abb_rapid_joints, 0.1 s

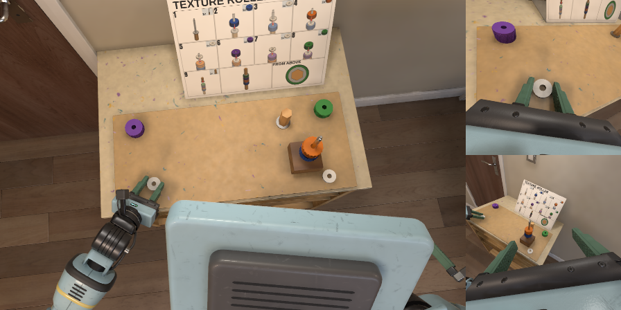R joints 140 121 -25 144 -53 79 3, 238 -360 406, 90 15 -42, 33 -85 41, 110. L joints 63 52 -43 123 -134 49 16, 542 167 25, 62 -53 -59, -65 -76 -1, 37. Torso joints 306. Base. Camera 312 7 1030, 23 -7 -97, -33 -95 0
T_ROB_R: MoveAbsJ [140.1,120.6,-24.8,143.9,-53.3,78.9,3.0], vmax, fine, tool0;
T_ROB_R: g_MoveTo 110.0;
T_ROB_L: MoveAbsJ [63.5,52.2,-42.9,123.0,-134.0,49.2,15.6], vmax, fine, tool0;
T_ROB_L: g_MoveTo 36.7;
Set_torso [305.6];
Set_base [0.0,0.0,0.0];

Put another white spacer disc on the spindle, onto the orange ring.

T_ROB_L: MoveAbsJ [65.5,52.5,-41.9,124.4,-132.1,51.7,16.3], vmax, fine, tool0;
T_ROB_L: g_MoveTo 27.2;
Set_base [0.0,0.1,0.0];
